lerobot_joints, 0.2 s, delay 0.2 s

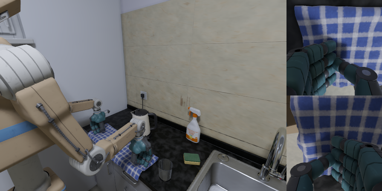R joints 14 1 75 0 -87 12, 479 -223 826, 3 -2 -100, 99 -14 4, 0, tips 0 -9 178, 43 4 182, 14 4 182, -14 4 182, -43 4 182. L joints 30 9 51 8 -80 85, 557 279 826, 1 4 -100, -14 -99 -4, 0, tips 0 7 177, 43 -6 182, 14 -6 182, -14 -6 182, -43 -6 182. Torso joints 724. Camera -59 -652 1515, 76 55 -34, 58 -81 -3
{"right_j1.pos": 14.4, "right_j2.pos": 0.8, "right_j3.pos": 75.1, "right_j4.pos": 0.2, "right_j5.pos": -86.7, "right_j6.pos": 12.3, "right_grip.pos": 0, "right_thumb_x.pos": 0.0, "right_thumb_y.pos": -9.1, "right_thumb_z.pos": 177.5, "right_index_x.pos": 42.7, "right_index_y.pos": 4.3, "right_index_z.pos": 182.1, "right_middle_x.pos": 14.2, "right_middle_y.pos": 4.4, "right_middle_z.pos": 182.1, "right_ring_x.pos": -14.2, "right_ring_y.pos": 4.4, "right_ring_z.pos": 182.1, "right_little_x.pos": -42.7, "right_little_y.pos": 4.2, "right_little_z.pos": 182.0, "left_j1.pos": 29.9, "left_j2.pos": 8.8, "left_j3.pos": 51.3, "left_j4.pos": 7.6, "left_j5.pos": -79.6, "left_j6.pos": 84.9, "left_grip.pos": 0, "left_thumb_x.pos": 0.0, "left_thumb_y.pos": 7.2, "left_thumb_z.pos": 177.1, "left_index_x.pos": 42.7, "left_index_y.pos": -6.4, "left_index_z.pos": 182.2, "left_middle_x.pos": 14.2, "left_middle_y.pos": -6.4, "left_middle_z.pos": 182.2, "left_ring_x.pos": -14.2, "left_ring_y.pos": -6.4, "left_ring_z.pos": 182.2, "left_little_x.pos": -42.7, "left_little_y.pos": -6.3, "left_little_z.pos": 182.1, "t1.pos": 723.9}

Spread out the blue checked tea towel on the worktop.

{"right_j1.pos": 15.1, "right_j2.pos": 0.2, "right_j3.pos": 73.7, "right_j4.pos": 0.2, "right_j5.pos": -85.8, "right_j6.pos": 12.6, "right_grip.pos": 0, "right_thumb_x.pos": 0.0, "right_thumb_y.pos": 12.1, "right_thumb_z.pos": 166.4, "right_index_x.pos": 42.7, "right_index_y.pos": -3.3, "right_index_z.pos": 178.7, "right_middle_x.pos": 14.2, "right_middle_y.pos": -4.1, "right_middle_z.pos": 178.6, "right_ring_x.pos": -14.2, "right_ring_y.pos": -4.1, "right_ring_z.pos": 178.6, "right_little_x.pos": -42.7, "right_little_y.pos": -3.3, "right_little_z.pos": 178.7, "left_j1.pos": 30.5, "left_j2.pos": 9.6, "left_j3.pos": 50.0, "left_j4.pos": 8.3, "left_j5.pos": -78.8, "left_j6.pos": 84.3, "left_grip.pos": 0, "left_thumb_x.pos": 0.0, "left_thumb_y.pos": -12.3, "left_thumb_z.pos": 166.2, "left_index_x.pos": 42.7, "left_index_y.pos": 1.1, "left_index_z.pos": 179.2, "left_middle_x.pos": 14.2, "left_middle_y.pos": 1.0, "left_middle_z.pos": 178.4, "left_ring_x.pos": -14.2, "left_ring_y.pos": 1.0, "left_ring_z.pos": 178.4, "left_little_x.pos": -42.7, "left_little_y.pos": 1.1, "left_little_z.pos": 179.2, "t1.pos": 723.5}
